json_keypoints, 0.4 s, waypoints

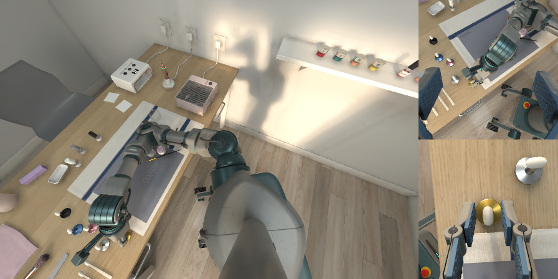R 496 7 800, 28 43 -86, 83 -56 -1, 28. L 444 75 1208, 22 -73 -64, -94 -35 7, 96. Base. Head -97 65. Camera 165 -60 1411, -6 -43 -90, -99 12 1
{"right": {"points": [462.8, -44.6, 903.5, 476.2, 20.1, 800.4, 516.3, -7.0, 800.0]}, "left": {"points": [417.9, 163.5, 1284.6, 390.2, 55.3, 1211.9, 498.8, 95.5, 1203.4]}, "base": [0.0, 0.0, 0.000], "head": [-1.695, 1.127]}

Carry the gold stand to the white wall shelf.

{"right": {"points": [462.9, -43.8, 905.0, 467.8, 26.3, 801.8, 524.8, -12.2, 801.3]}, "left": {"points": [416.6, 163.4, 1285.4, 389.1, 55.2, 1212.5, 497.6, 95.3, 1204.3]}, "base": [0.2, 0.0, 0.000]}
